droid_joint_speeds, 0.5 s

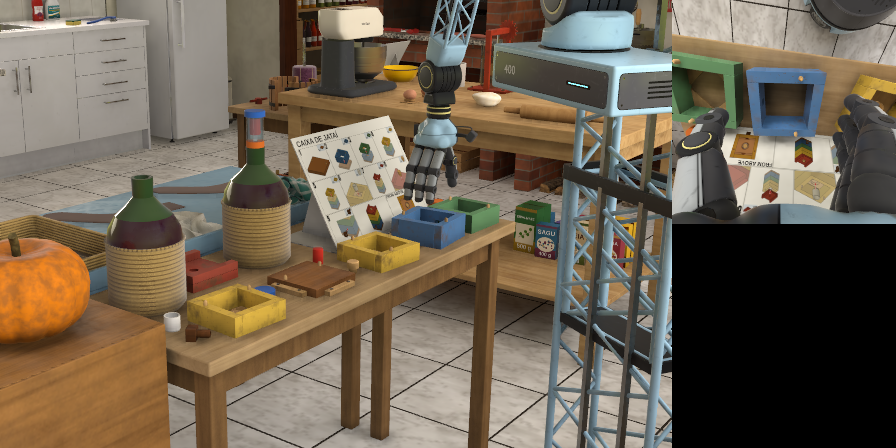R joints 100 64 5 97 -15 19 -117, -11 -655 139, 0 0 -100, 83 56 0, 152, tips 0 -89 176, 30 88 178, 0 88 178, -30 88 178. Torso joints 780. Base. Camera 1169 1483 752, -38 -88 -28, -92 39 1

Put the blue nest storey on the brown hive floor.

[-0.05, 0.10, 0.01, -0.10, -0.01, 0.00, 0.02, 0.00, 0.000, 0.000, 0.000, 0.000, 0.000, 0.000, 0.000, 0.000, 0.000, 0.000, 0.000, 0.000, 0.000, 0.000, 0.000, 0.000]
